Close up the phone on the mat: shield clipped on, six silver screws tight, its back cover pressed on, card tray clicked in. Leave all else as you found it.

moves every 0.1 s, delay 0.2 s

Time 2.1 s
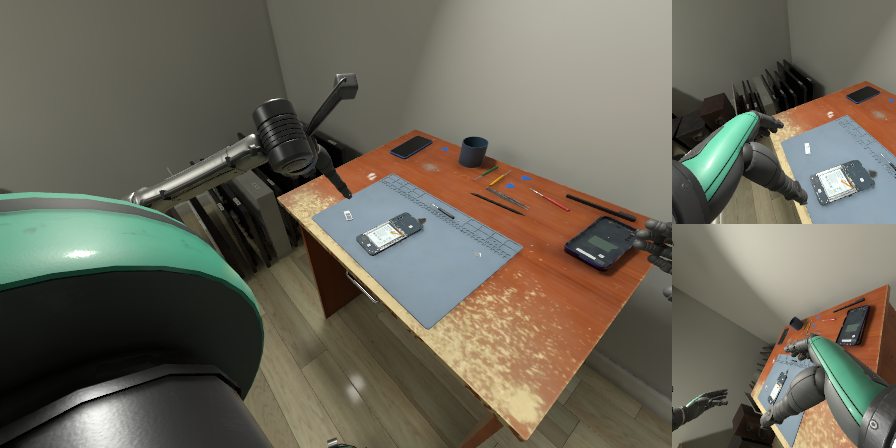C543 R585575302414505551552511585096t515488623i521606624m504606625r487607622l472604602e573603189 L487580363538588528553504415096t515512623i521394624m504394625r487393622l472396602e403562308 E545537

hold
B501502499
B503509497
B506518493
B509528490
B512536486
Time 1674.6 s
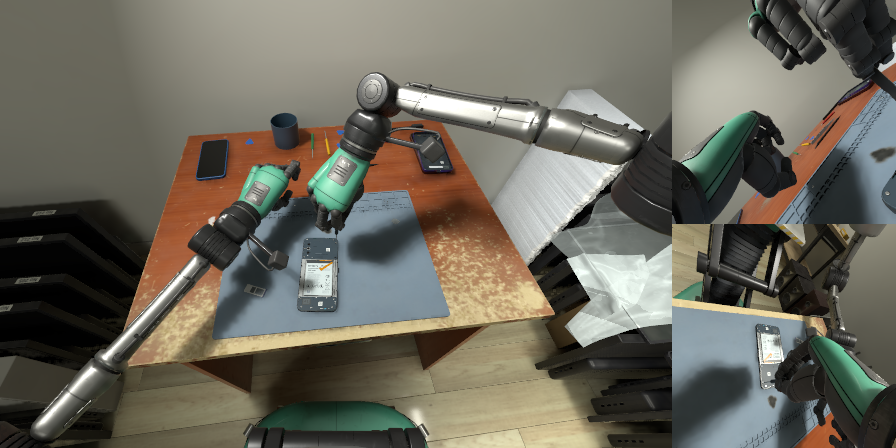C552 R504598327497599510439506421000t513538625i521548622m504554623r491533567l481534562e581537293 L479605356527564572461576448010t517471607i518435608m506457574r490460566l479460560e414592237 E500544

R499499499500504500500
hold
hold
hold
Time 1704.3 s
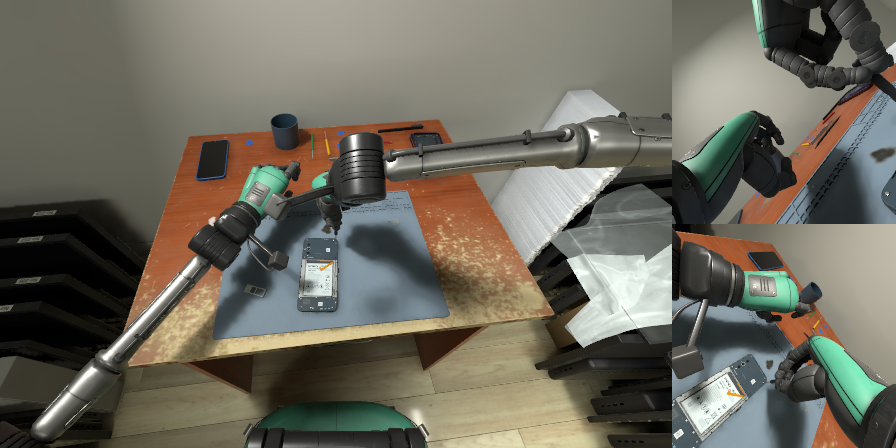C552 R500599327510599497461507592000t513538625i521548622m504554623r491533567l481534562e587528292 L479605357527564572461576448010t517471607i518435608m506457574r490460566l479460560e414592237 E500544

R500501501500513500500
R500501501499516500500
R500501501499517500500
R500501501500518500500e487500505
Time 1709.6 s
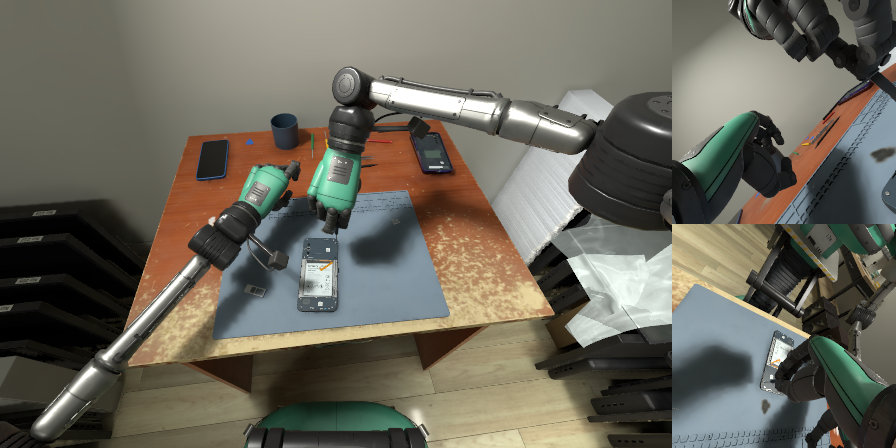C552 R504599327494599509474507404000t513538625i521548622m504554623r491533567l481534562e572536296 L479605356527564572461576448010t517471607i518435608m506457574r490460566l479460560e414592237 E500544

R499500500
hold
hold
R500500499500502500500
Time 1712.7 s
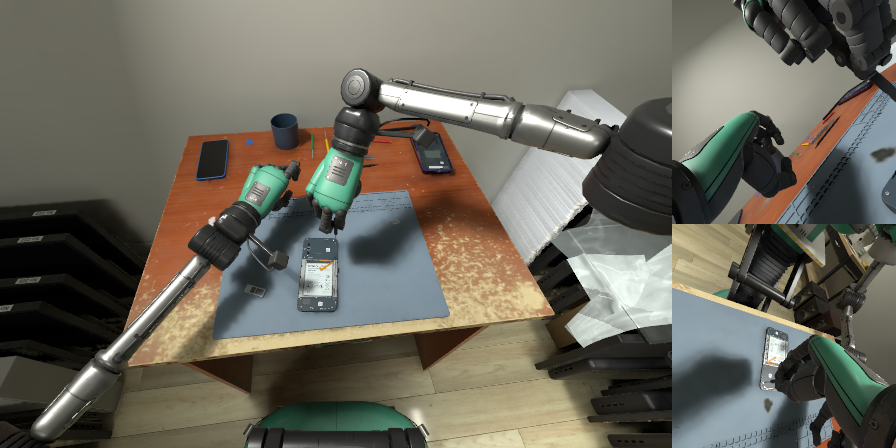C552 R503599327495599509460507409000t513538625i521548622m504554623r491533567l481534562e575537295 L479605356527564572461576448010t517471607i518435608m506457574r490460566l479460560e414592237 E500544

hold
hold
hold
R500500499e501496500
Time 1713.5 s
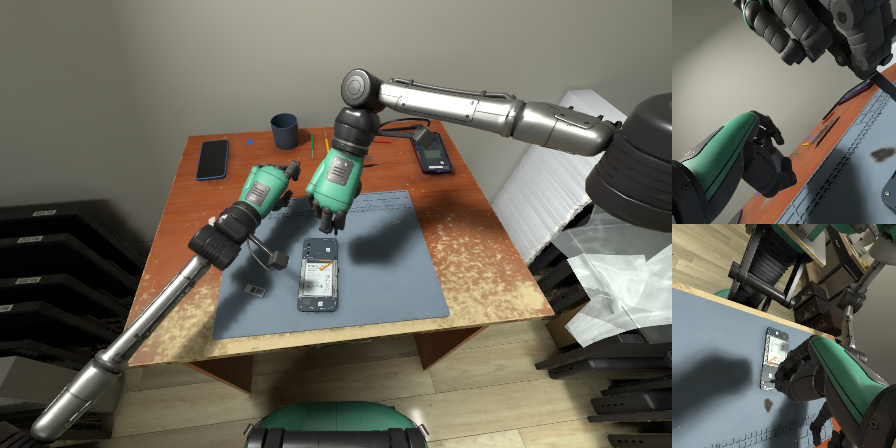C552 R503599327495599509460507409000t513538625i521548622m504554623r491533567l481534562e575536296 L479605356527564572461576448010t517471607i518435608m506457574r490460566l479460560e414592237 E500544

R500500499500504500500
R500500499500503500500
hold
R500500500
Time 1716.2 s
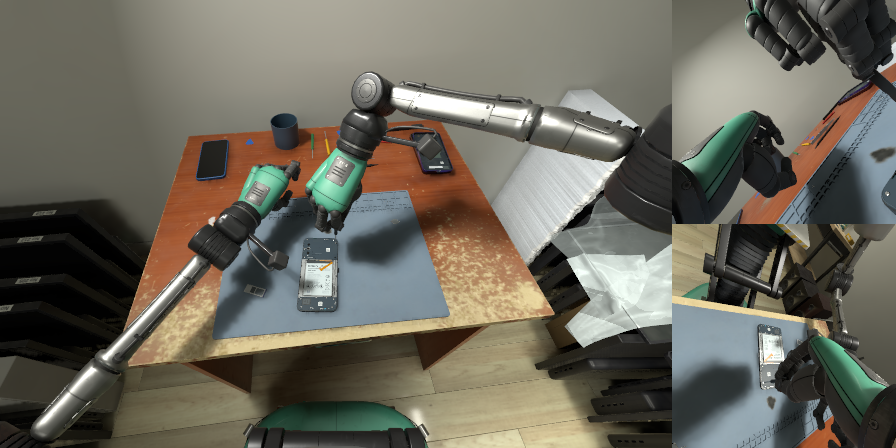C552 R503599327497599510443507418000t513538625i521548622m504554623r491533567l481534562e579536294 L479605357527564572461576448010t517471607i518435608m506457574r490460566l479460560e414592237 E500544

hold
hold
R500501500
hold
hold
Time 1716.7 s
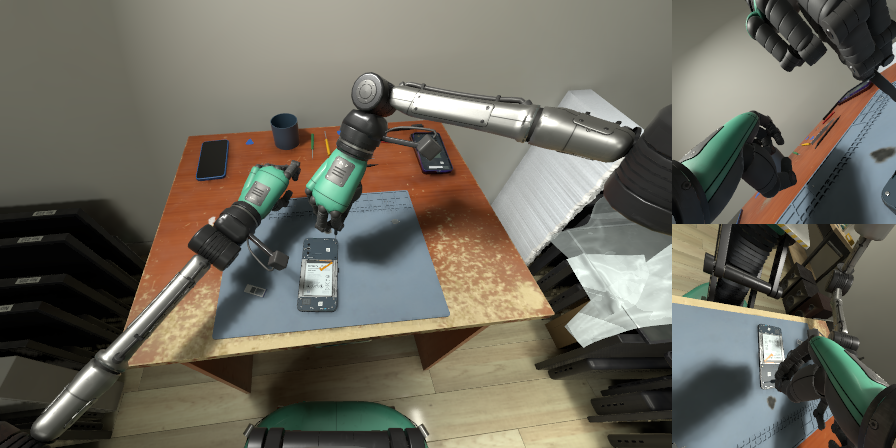C552 R503599327497599510443507418000t513538625i521548622m504554623r491533567l481534562e579536294 L479605357527564572461576448010t517471607i518435608m506457574r490460566l479460560e414592237 E500544

R501501500
R501501500500504500500
R500501500500508500500
R500500499500512500500
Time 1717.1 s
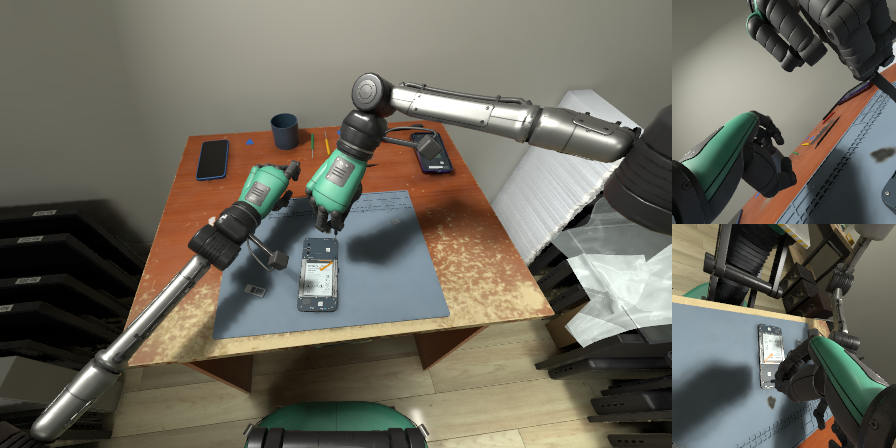C552 R503599327498599510440507420000t513538625i521548622m504554623r491533567l481534562e580537294 L479605357527564572461576448010t517471607i518435608m506457574r490460566l479460560e414592237 E500544

R499500499500515500500e511497496
R499500499500517500500
R499500500499517500500
R499501499499517500500
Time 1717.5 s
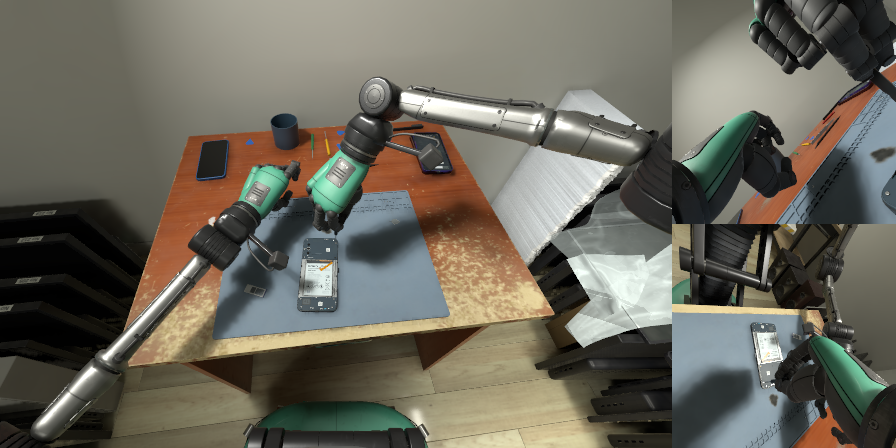C552 R503599326500599511425507434000t513538625i521548622m504554623r491533567l481534562e584536293 L479605357527564572461576448010t517471607i518435608m506457574r490460566l479460560e414592237 E500544

R499501500500516500500
R499500499500514500500
R500500499500511500500e507495498
R500500500500506500500
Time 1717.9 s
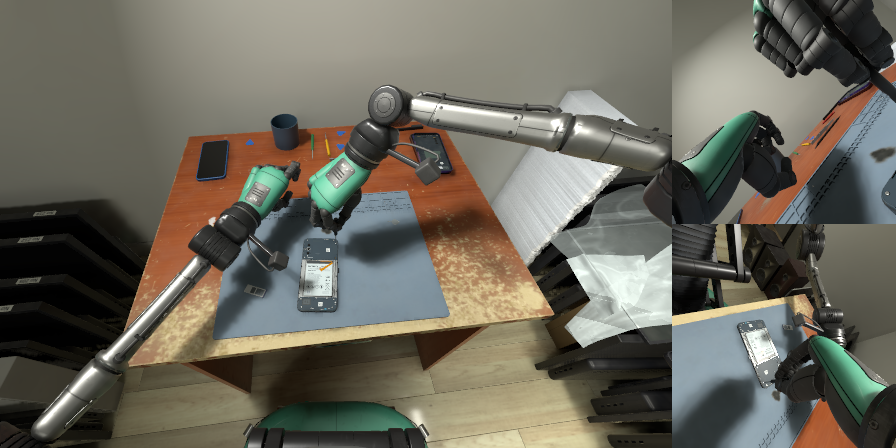C552 R503599326502599510413507451000t513538625i521548622m504554623r491533567l481534562e588536291 L479605357527564572461576448010t517471607i518435608m506457574r490460566l479460560e414592237 E500544

hold
hold
hold
hold
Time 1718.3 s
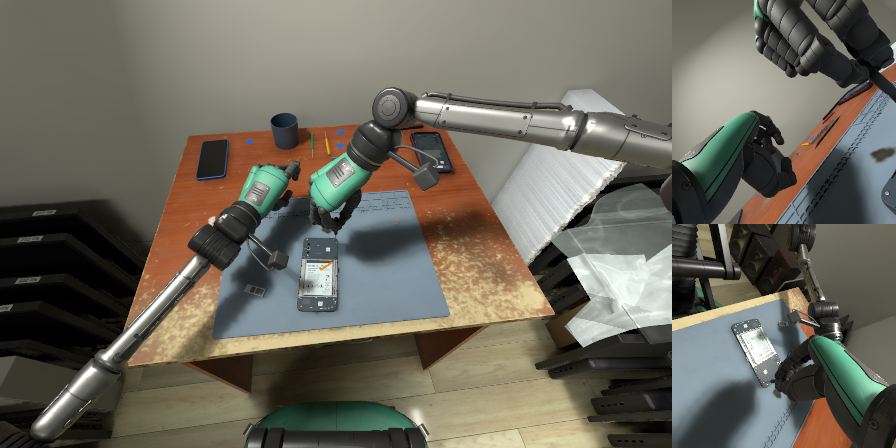C552 R503599326503599510411507454000t513538625i521548622m504554623r491533567l481534562e589534291 L479605356527564572461576448010t517471607i518435608m506457574r490460566l479460560e414592237 E500544

R500501500500504500500
R500501500500509500500
R500500499500513500500
R499500499500515500500
R499500500500517500500
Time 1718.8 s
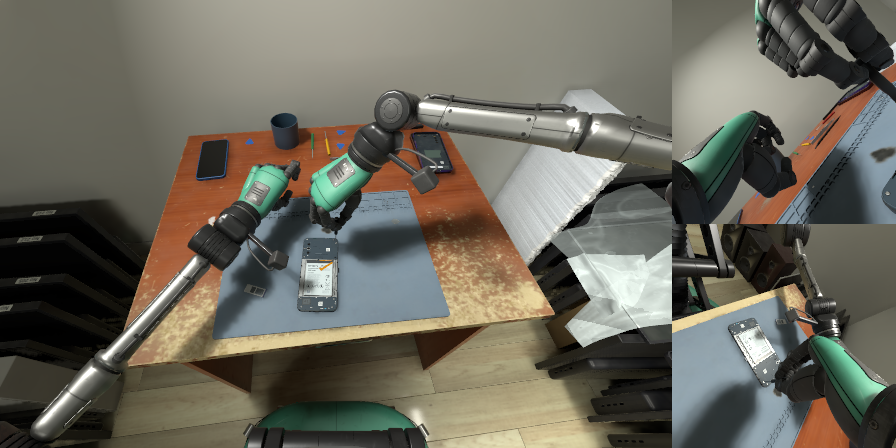C552 R503599326504599510407507464000t513538625i521548622m504554623r491533567l481534562e591534290 L479605356527564572461576448010t517471607i518435608m506457574r490460566l479460560e414592237 E500544

R499501500500517500500
R499500500500517500500e505491498
R499500500500517500500
R499500500500517500500
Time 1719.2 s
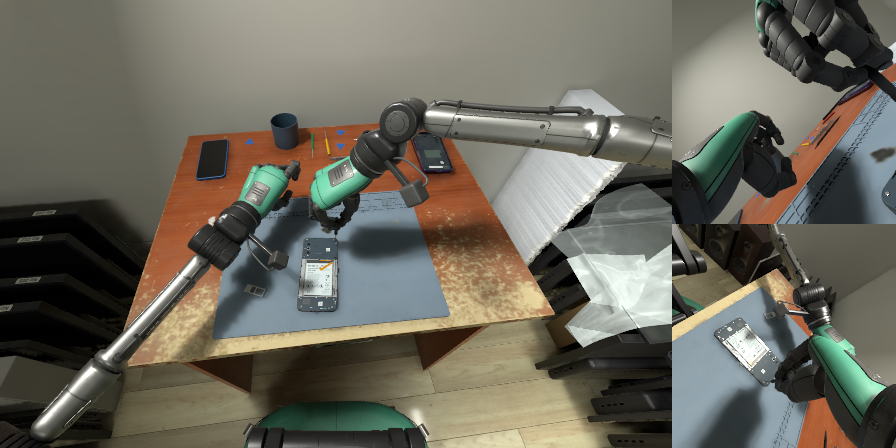C552 R502599326506599508401507489000t513538625i521548622m504554623r491533567l481534562e594531288 L479605356527564572461576448010t517471607i518435608m506457574r490460566l479460560e414592237 E500544

R499501500500516500500
R499500500499516500500
R499500500499516500500
R499501500500515500500
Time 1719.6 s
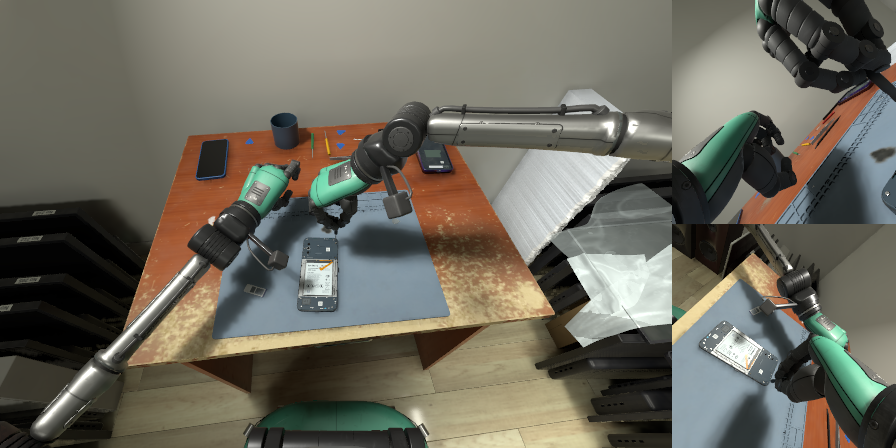C552 R502599326508599507401507509000t513538625i521548622m504554623r491533567l481534562e595528288 L479604356527564572461576448010t517471607i518435608m506457574r490460566l479460560e414592237 E500544

R500501501500512499500
R500500500
R500500500500502500500
hold
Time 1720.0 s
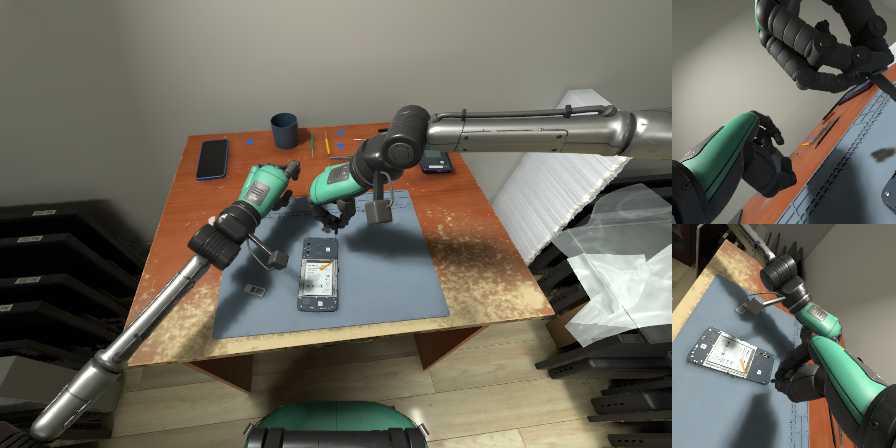C552 R502599326509599505404508525000t513538625i521548622m504554623r491533567l481534562e595527288 L479604356527564572461576448010t517471607i518435608m506457574r490460566l479460560e413592237 E500544

hold
hold
R500501500500504500500e498495501
R500501500500509500500e498494501
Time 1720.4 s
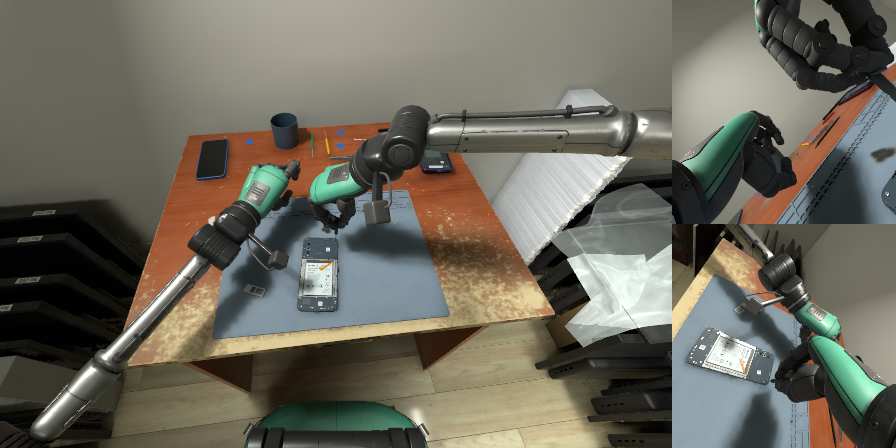C552 R502599326509599505404507525000t513538625i521548622m504554623r491533567l481534562e595527287 L479604356527564572461576448010t517471607i518435608m506457574r490460566l479460560e413592237 E500544

R499500500500513500500
R499500500500516500500
R499500501500518500500
R499500501500518500500
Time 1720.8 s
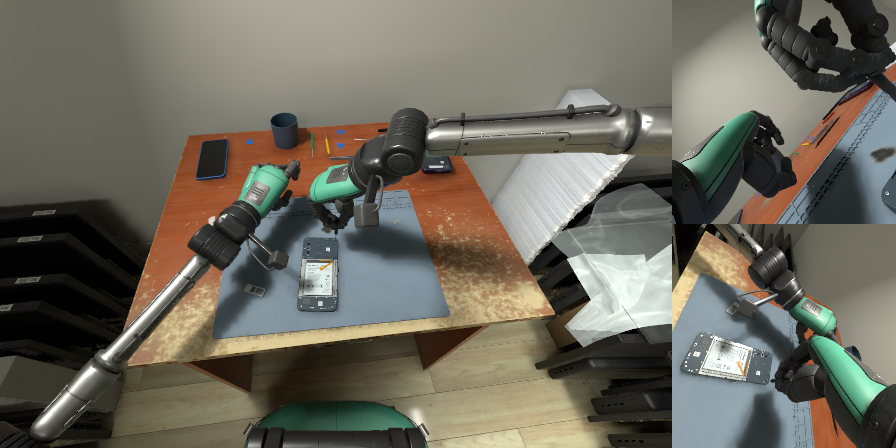C552 R501599326509599503410507544000t513538625i521548622m504554623r491533567l481534562e595525288 L479604356527564572461576448010t517471607i518435608m506457574r490460566l479460560e413592237 E500544

R499500501500518499500
R499501500500517499500
R499501500499515500500
R500500500499512500500
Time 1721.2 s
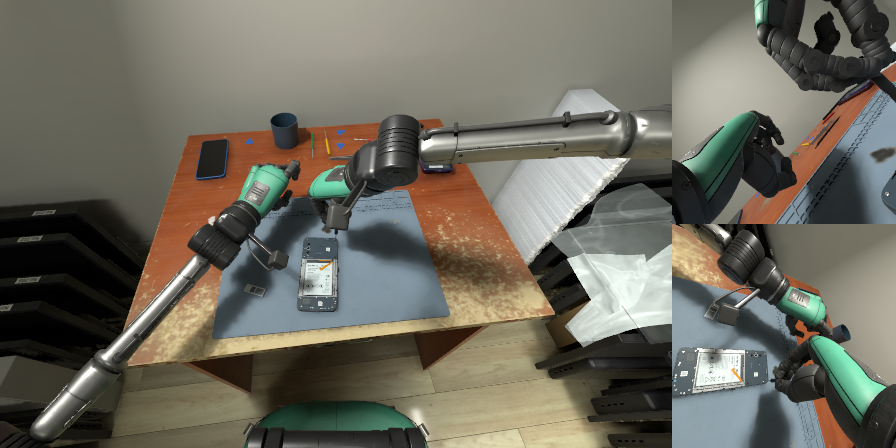C552 R501599326511599501422508562000t513538625i521548622m504554623r491533567l481534562e593525288 L479604356527564572461576448010t517471607i518435608m506457574r490460566l479460560e413592237 E500544

R500500500500507500500
hold
hold
hold
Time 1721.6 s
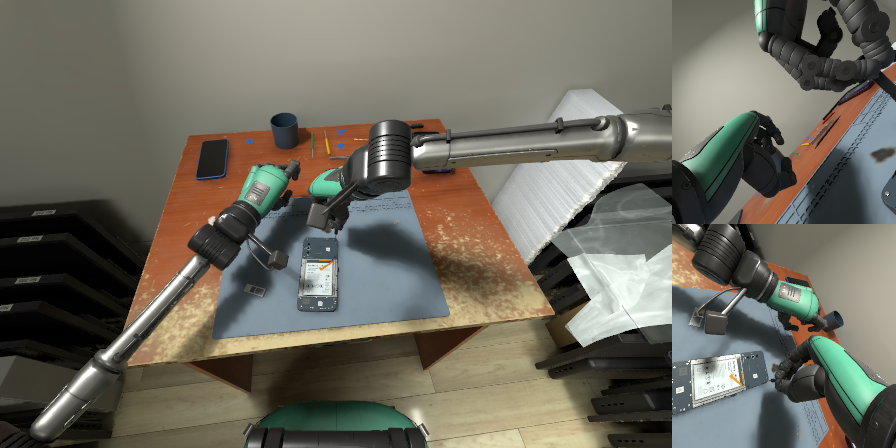C552 R501599326511599500429508570000t513538625i521548622m504554623r491533567l481534562e593526289 L479604356527564572461576448010t517471607i518435608m506457574r490460566l479460560e413592237 E500544

hold
hold
hold
hold
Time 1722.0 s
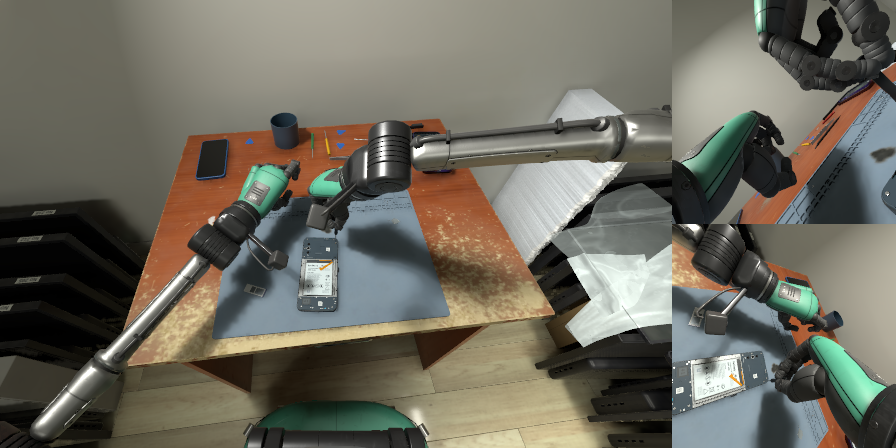C552 R501599326511599500429508570000t513538625i521548622m504554623r491533567l481534562e593526289 L479604356527564572461576448010t517471607i518435608m506457574r490460566l479460560e413592237 E500544

hold
hold
hold
hold
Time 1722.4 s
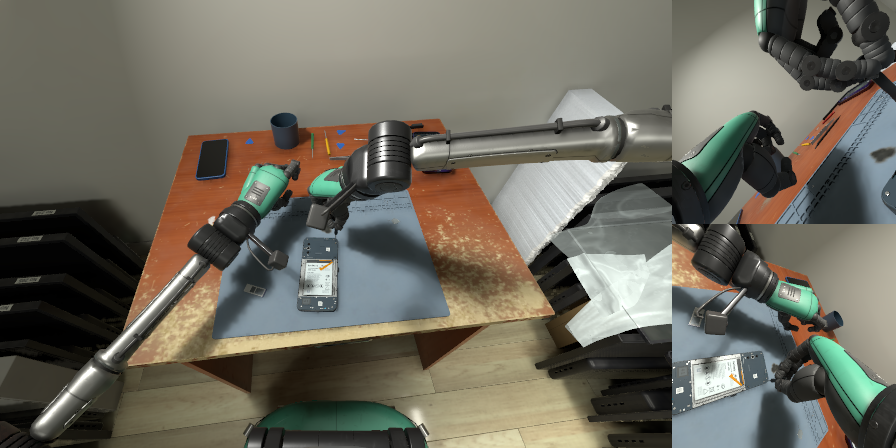C552 R501599326511599500429508570000t513538625i521548622m504554623r491533567l481534562e593526289 L479604356527564572461576448010t517471607i518435608m506457574r490460566l479460560e413592237 E500544

hold
hold
hold
hold
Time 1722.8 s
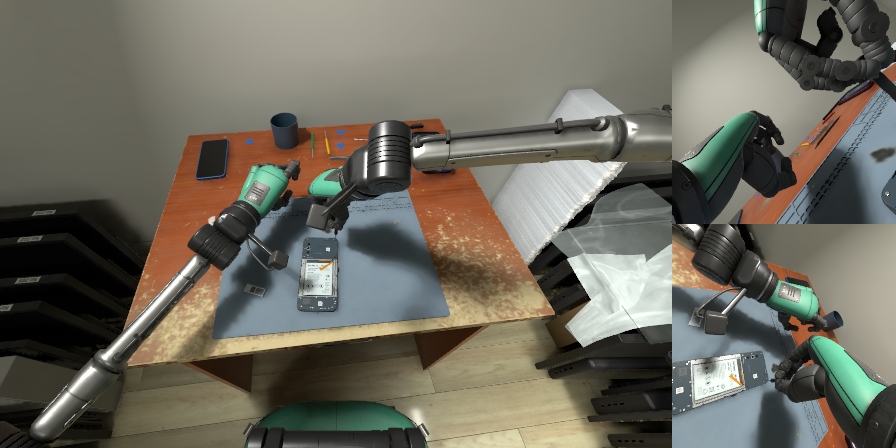C552 R501599326511599500429508570000t513538625i521548622m504554623r491533567l481534562e593526289 L479604356527564572461576448010t517471607i518435608m506457574r490460566l479460560e413592237 E500544

hold
hold
hold
hold
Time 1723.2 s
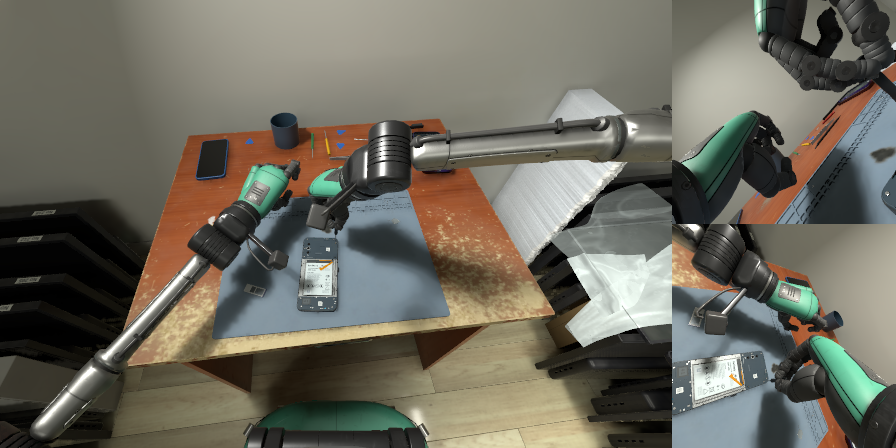C552 R501599326511599500429508570000t513538625i521548622m504554623r491533567l481534562e593526289 L479604356527564572461576448010t517471607i518435608m506457574r490460566l479460560e413592237 E500544

hold
hold
hold
hold
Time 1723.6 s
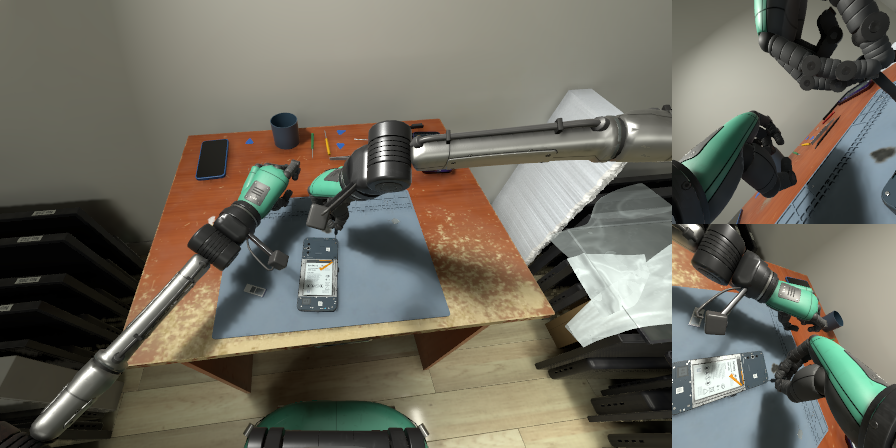C552 R501599326511599500429508570000t513538625i521548622m504554623r491533567l481534562e593526289 L479604356527564572461576448010t517471607i518435608m506457574r490460566l479460560e413592237 E500544

hold
hold
hold
hold
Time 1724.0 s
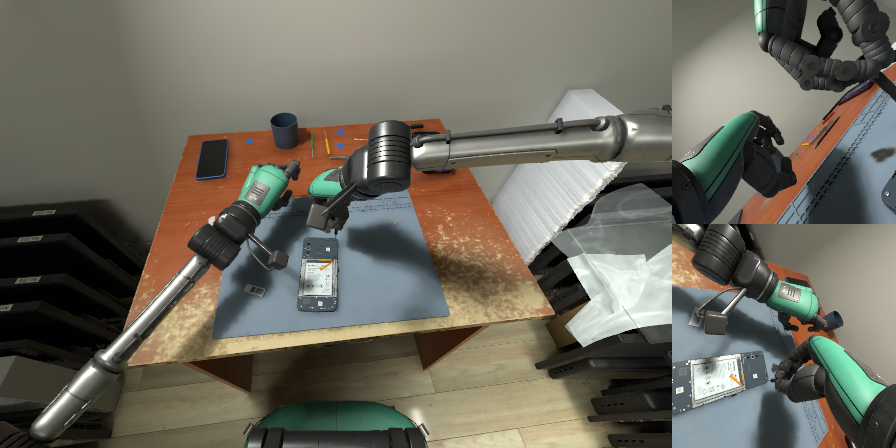C552 R501599326511599500429508570000t513538625i521548622m504554623r491533567l481534562e593526289 L479604356527564572461576448010t517471607i518435608m506457574r490460566l479460560e413592237 E500544

hold
hold
hold
hold
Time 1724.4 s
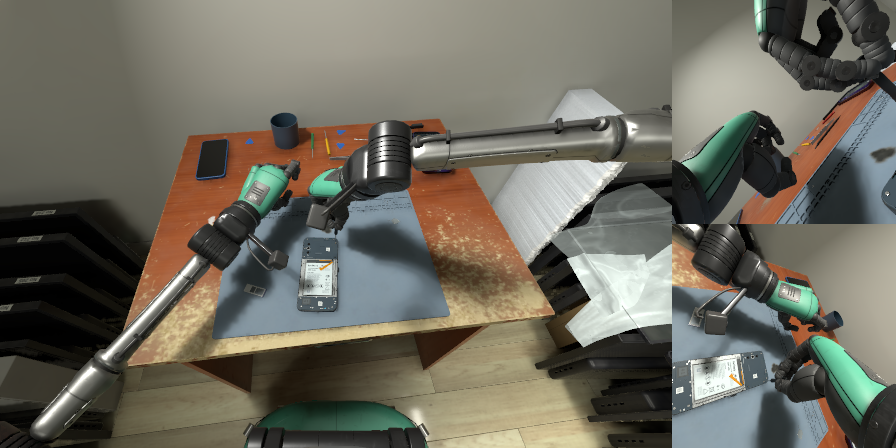C552 R501599326511599500429508570000t513538625i521548622m504554623r491533567l481534562e593526289 L479604356527564572461576448010t517471607i518435608m506457574r490460566l479460560e413592237 E500544

hold
hold
hold
hold
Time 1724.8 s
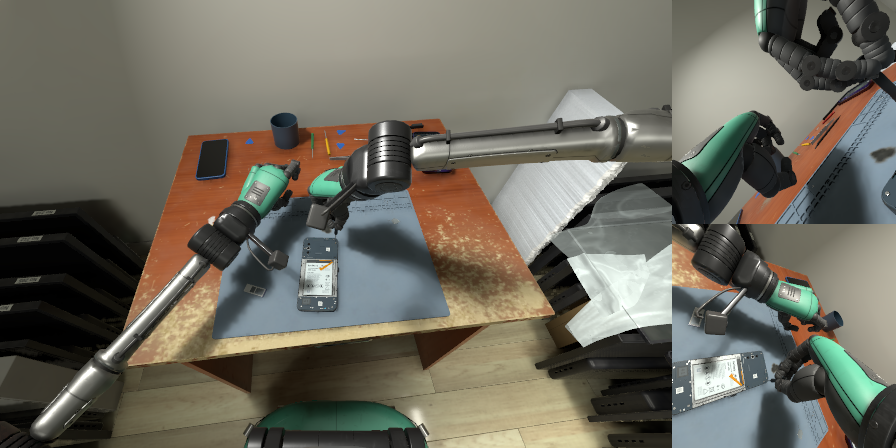C552 R501599326511599500429508570000t513538625i521548622m504554623r491533567l481534562e593526289 L479604356527564572461576448010t517471607i518435608m506457574r490460566l479460560e413592237 E500544

hold
hold
hold
hold
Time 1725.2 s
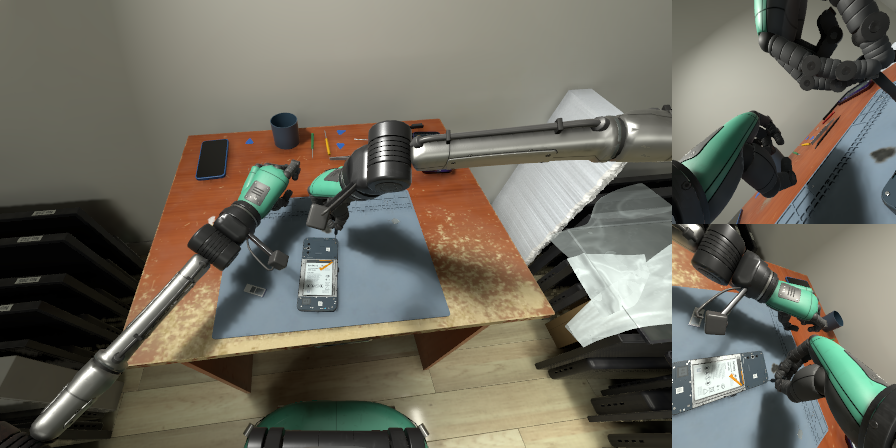C552 R501599326511599500429508570000t513538625i521548622m504554623r491533567l481534562e593526289 L479604356527564572461576448010t517471607i518435608m506457574r490460566l479460560e413592237 E500544

hold
R499499500501501500500
R499498500
R499498499501498500500
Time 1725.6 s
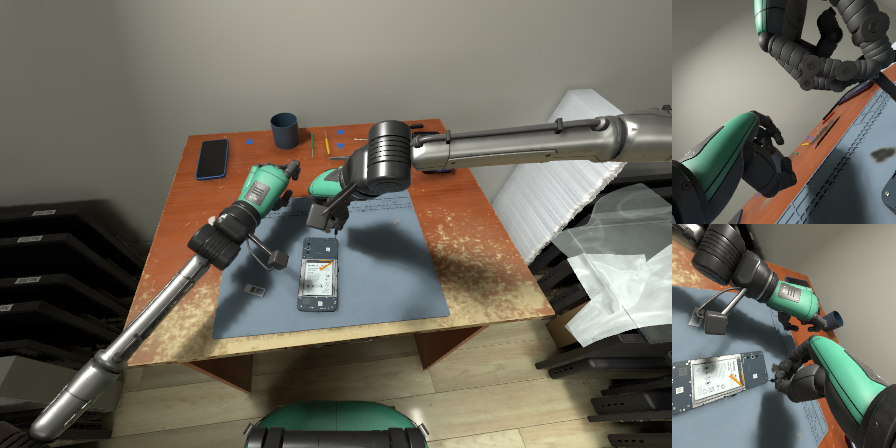C552 R501599326511599500430508571000t513538625i521548622m504554623r491533567l481534562e593526289 L479604356527564572461576448010t517471607i518435608m506457574r490460566l479460560e413592237 E500544

R500497499501492500500e503494498
R501498499500483500500
R502498499500474500500
R502500498500466500500e505492497
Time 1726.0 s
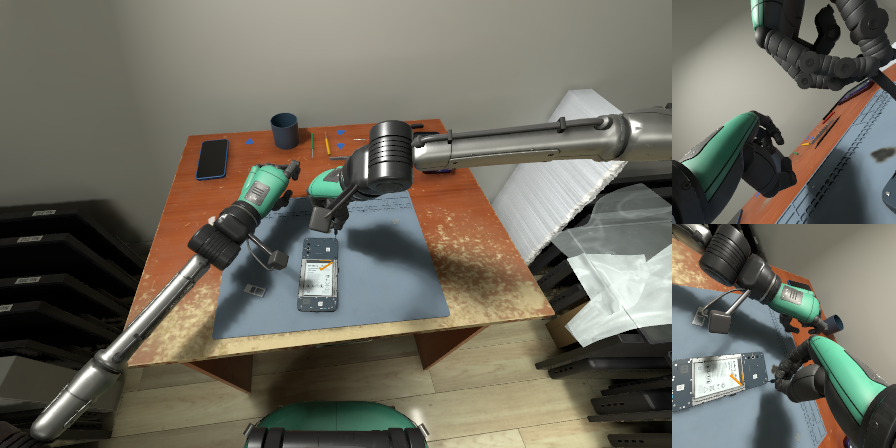C552 R501598326511599502422507563000t513538625i521548622m504554623r491533567l481534562e593524288 L479604356527564572461576448010t517471607i518435608m506457574r490460566l479460560e414591237 E500544

R502499499500461500500
R502499499500458501500
R503500499500456501500
R504500499500455501500
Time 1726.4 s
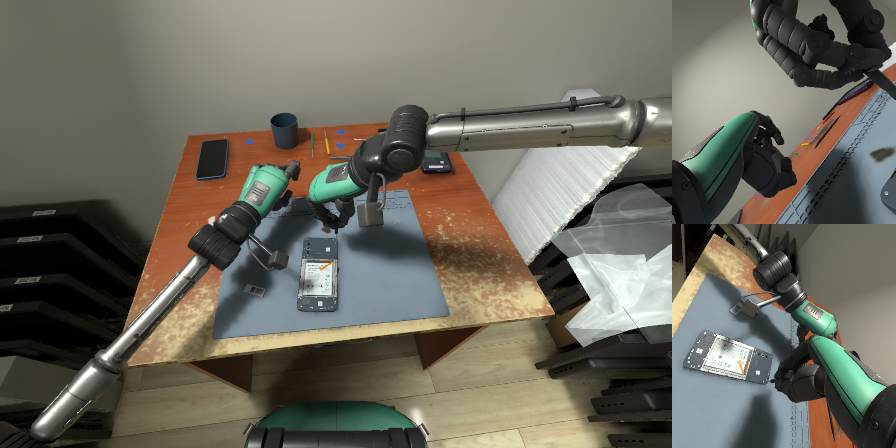C552 R502598326508599507401507509000t513538625i521548622m504554623r491533567l481534562e595524288 L479605356527564572461576448010t517471607i518435608m506457574r490460566l479460560e413592237 E500544

R503500500501452501500
R503500500501450501500
R503500501500449500500
R503500502500449500500e463506515
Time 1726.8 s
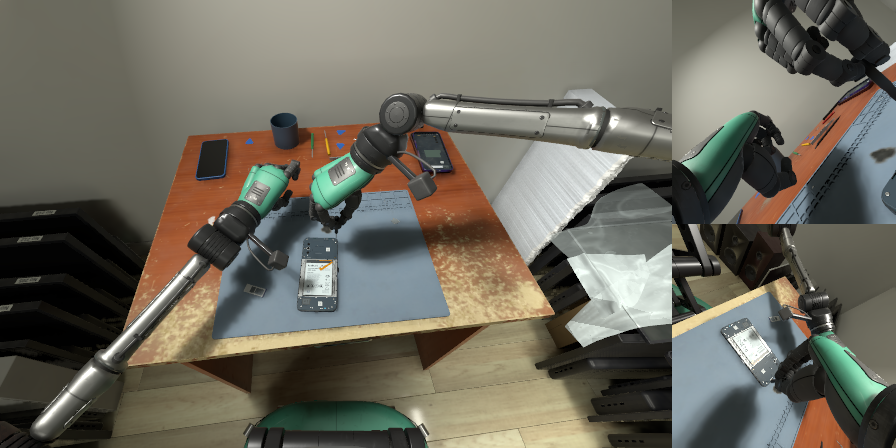C552 R503598326501599511412506454000t513538625i521548622m504554623r491533567l481534562e590533290 L479604356527564572461576448010t517471607i518435608m506457574r490460566l479460560e413592237 E500544

R502500502501448500500
R502499503501452500500
R502500502501459500500
R501500502500471500500e475497506
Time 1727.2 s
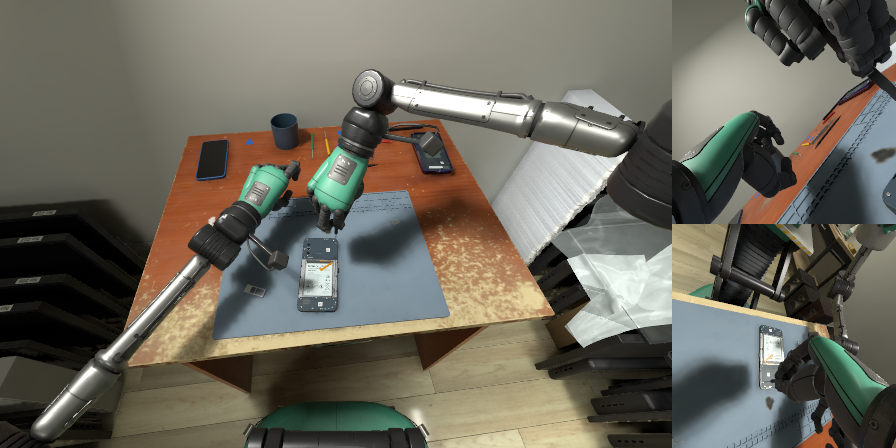C552 R504598327493599509462506408000t513538625i521548622m504554623r491533567l481534562e575536295 L479605356527564572461576448010t517471607i518435608m506457574r490460566l479460560e414592237 E500544

R501501501
R500501501501499499500
R501502500501506499500
R501501499500507499500
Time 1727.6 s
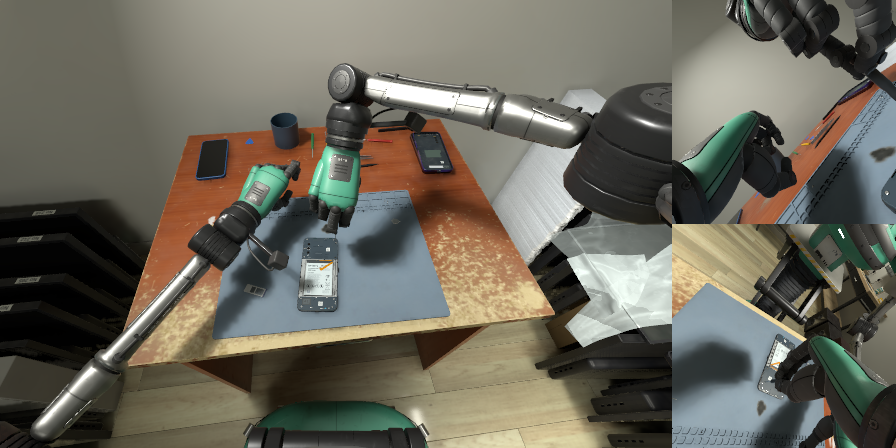C552 R504598327491599507485506401000t513538625i521548622m504554623r491533567l481534562e569535297 L479605356527564572461576448010t517471607i518435608m506457574r490460566l479460560e414592237 E500544

hold
R499500500
hold
hold
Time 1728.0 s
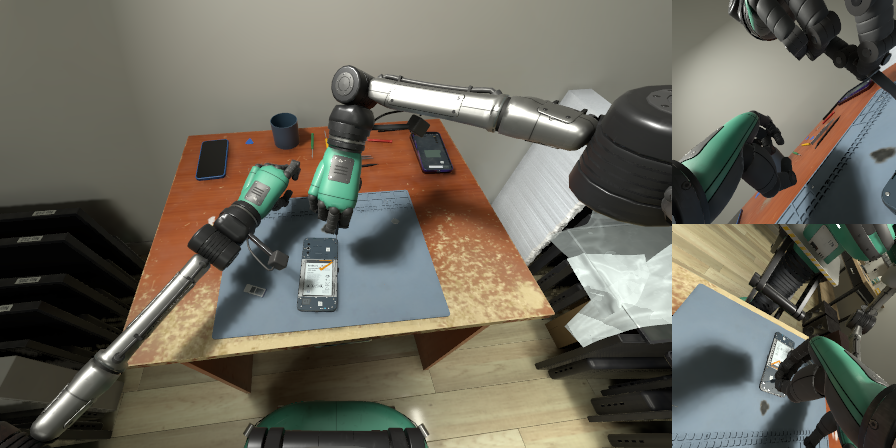C552 R504598327492599508479506402000t513538625i521548622m504554623r491533567l481534562e570535297 L479605356527564572461576448010t517471607i518435608m506457574r490460566l479460560e413592237 E500544

R500499500501502500500
R500499500501503500500
R500499500501503500500
hold
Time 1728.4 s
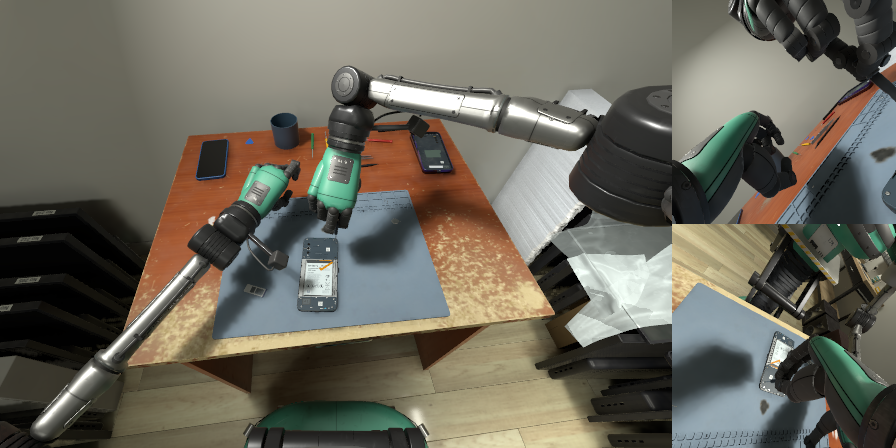C552 R504598327492599509477507403000t513538625i521548622m504554623r491533567l481534562e571535297 L479605356527564572461576448010t517471607i518435608m506457574r490460566l479460560e414592237 E500544

hold
R500500500500502500500
R500500499500504500500
hold
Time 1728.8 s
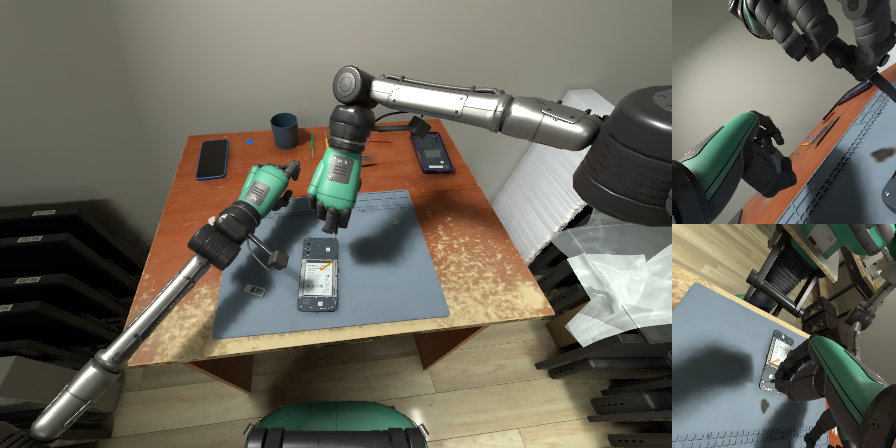C552 R504598327493599509475507403000t513538625i521548622m504554623r491533567l481534562e572535296 L479605356527564572461576448010t517471607i518435608m506457574r490460566l479460560e414592237 E500544

hold
hold
R500500500500502500500
R500500500500504500500
hold
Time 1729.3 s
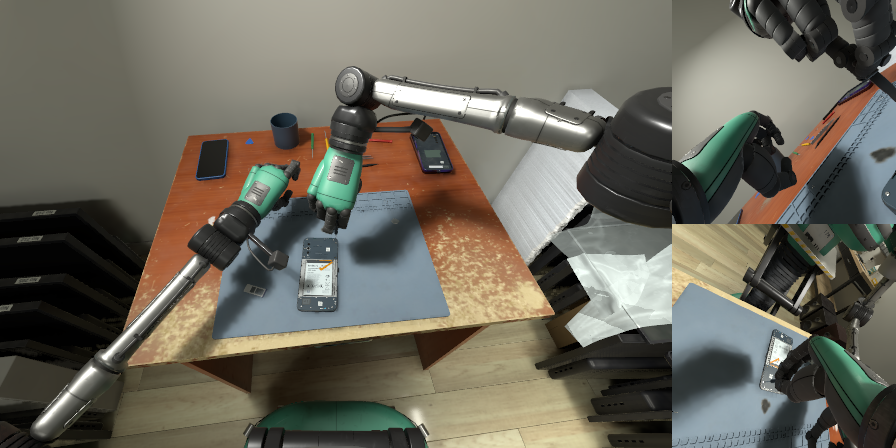C552 R504598327493599509473507404000t513538625i521548622m504554623r491533567l481534562e573535296 L479605356527564572461576448010t517471607i518435608m506457574r490460566l479460560e413592237 E500544

hold
hold
hold
R500500500
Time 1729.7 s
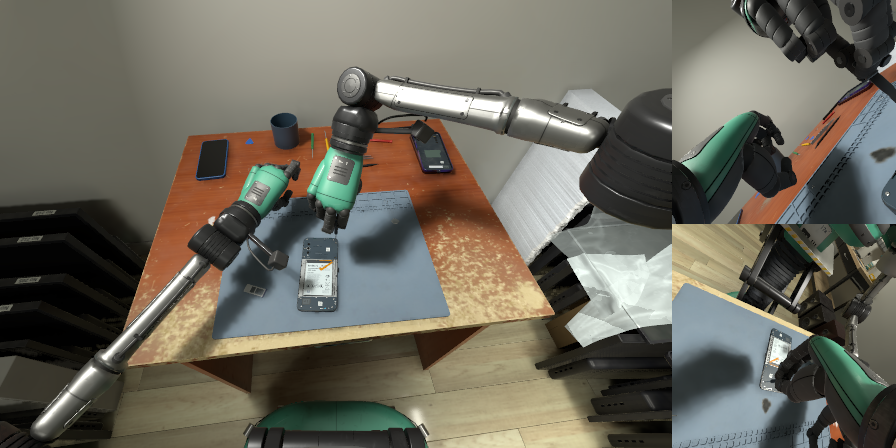C552 R504598327493599510469507405000t513538625i521548622m504554623r491533567l481534562e573535296 L479605356527564572461576448010t517471607i518435608m506457574r490460566l479460560e413592237 E500544

hold
hold
R500499499
hold
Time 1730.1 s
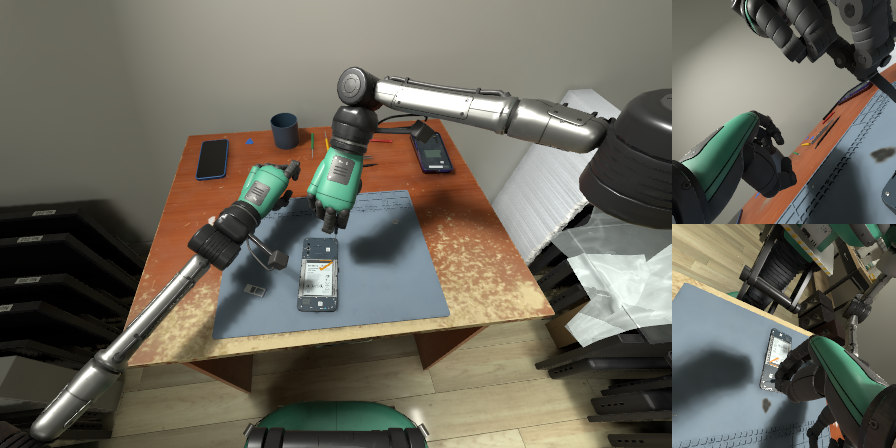C552 R504599327493599510469507405000t513538625i521548622m504554623r491533567l481534562e573535296 L479605356527564572461576448010t517471607i518435608m506457574r490460566l479460560e413592237 E500544

R500498500500501500500
R500499500500502500500
R500500500500503500500
R500500499500504500500
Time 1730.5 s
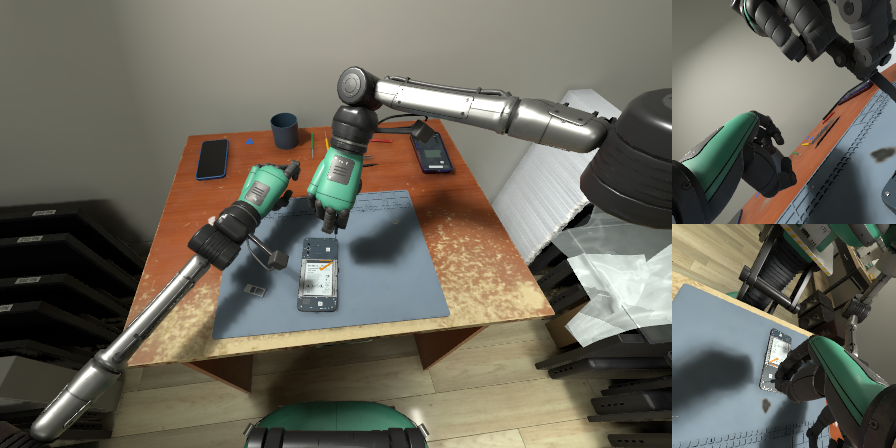C552 R504598327493599510468507405000t513538625i521548622m504554623r491533567l481534562e574535296 L479605356527564572461576448010t517471607i518435608m506457574r490460566l479460560e414592237 E500544

hold
hold
R500500500
hold
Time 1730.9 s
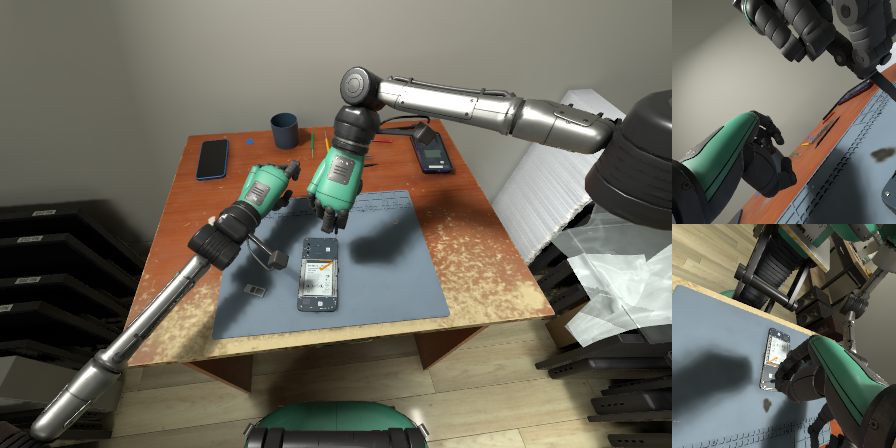C552 R504598327494599510465507407000t513538625i521548622m504554623r491533567l481534562e575535296 L479605356527564572461576448010t517471607i518435608m506457574r490460566l479460560e413592237 E500544

hold
R500500499500502500500
R500500499500504500500
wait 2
R500500500
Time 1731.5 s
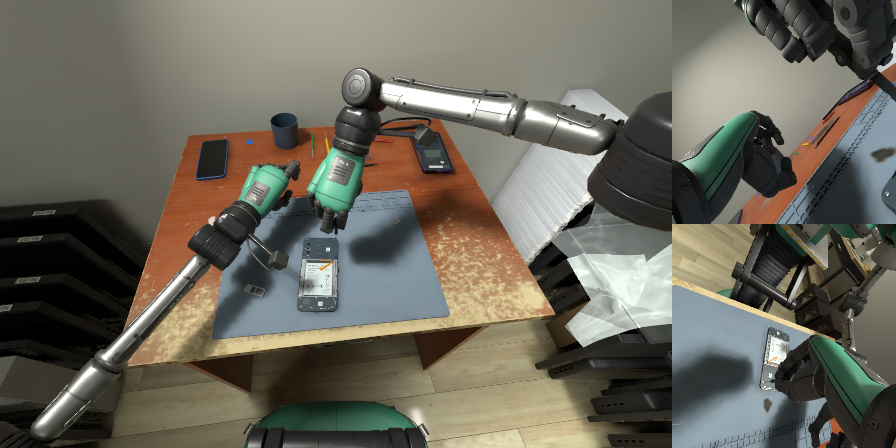C552 R504598327494599510462507408000t513538625i521548622m504554623r491533567l481534562e575536295 L479605356527564572461576448010t517471607i518435608m506457574r490460566l479460560e414592237 E500544

hold
hold
R500501500
hold
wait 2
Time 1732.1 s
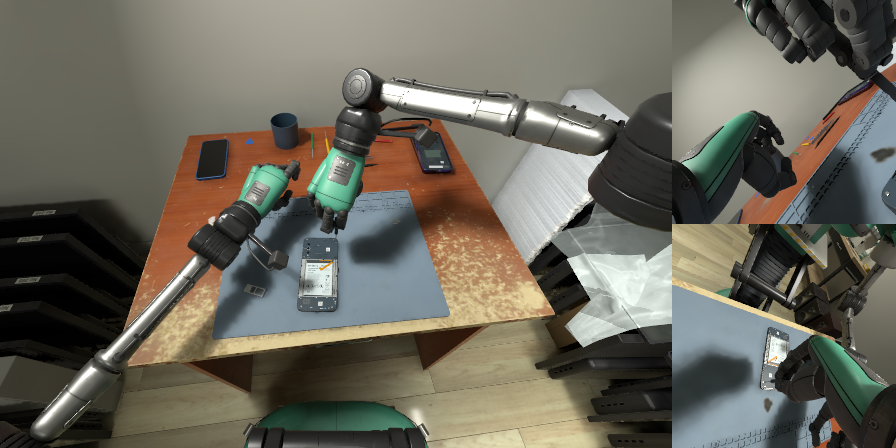C552 R504599327494599510462507408000t513538625i521548622m504554623r491533567l481534562e575536295 L479605356527564572461576448010t517471607i518435608m506457574r490460566l479460560e414592237 E500544

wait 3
R501501500500501500500
R501501500500504500500
R500500499500507500500
R499500499499510500500e507497498
R499500499499513500500
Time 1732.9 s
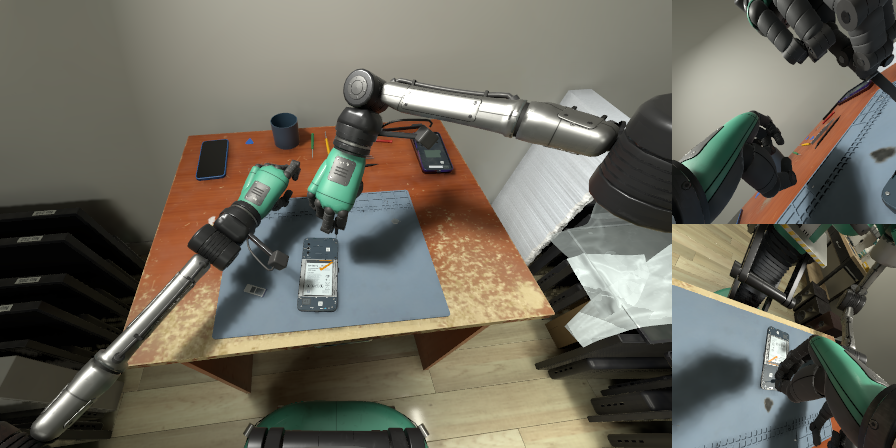C552 R504599327494599510459507409000t513538625i521548622m504554623r491533567l481534562e577536295 L479605356527564572461576448010t517471607i518435608m506457574r490460566l479460560e414592237 E500544

R500500499500514500500
R500501499500514500500
R499500499500514500500
R499500499500514500500
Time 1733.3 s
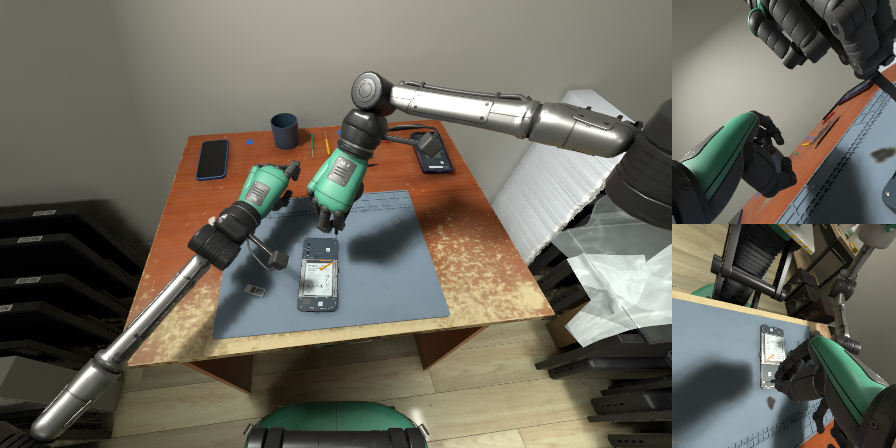C552 R504599327496599511443507418000t513538625i521548622m504554623r491533567l481534562e581535294 L479605356527564572461576448010t517471607i518435608m506457574r490460566l479460560e414592237 E500544

R499500499500512500500
R500500500500510500500
hold
R500500500500502500500
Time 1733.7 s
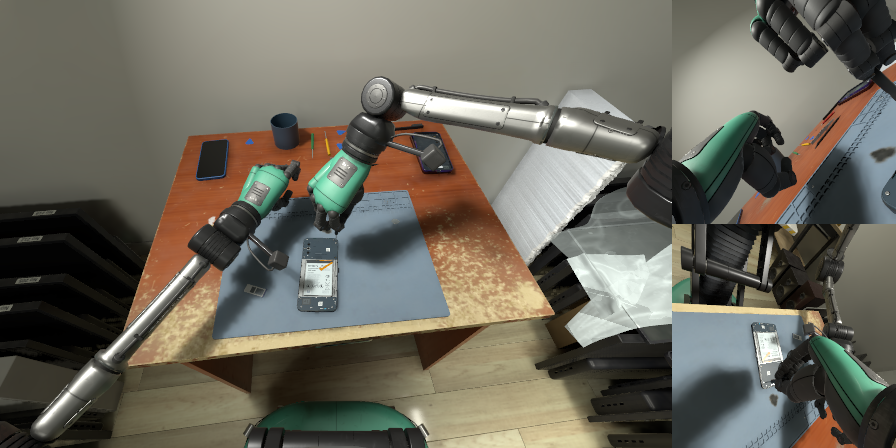C552 R503599326498599511430507429000t513538625i521548622m504554623r491533567l481534562e584535292 L479605356527564572461576448010t517471607i518435608m506457574r490460566l479460560e414592237 E500544

hold
hold
R500501499500504500500
R499501499500509500500e506496498
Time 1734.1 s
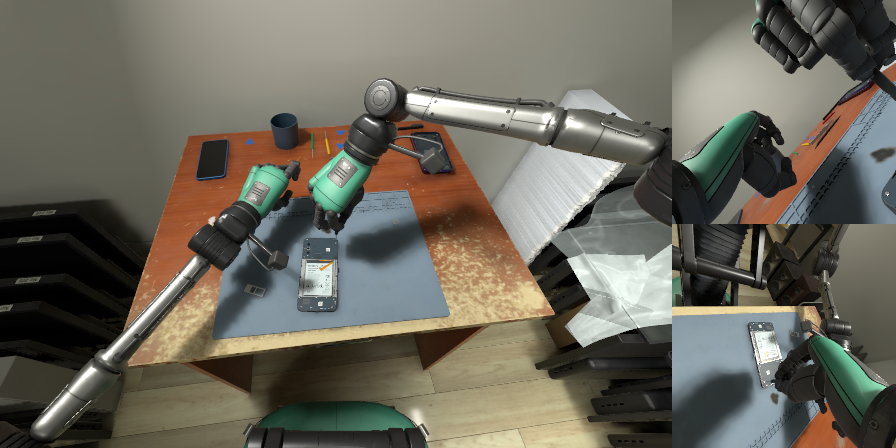C552 R503599326499599511427507432000t513538625i521548622m504554623r491533567l481534562e585535292 L479605356527564572461576448010t517471607i518435608m506457574r490460566l479460560e414592237 E500544

R499500499500514500500
R499500499500516500500
R499500500500518500500
R498500499500518500500
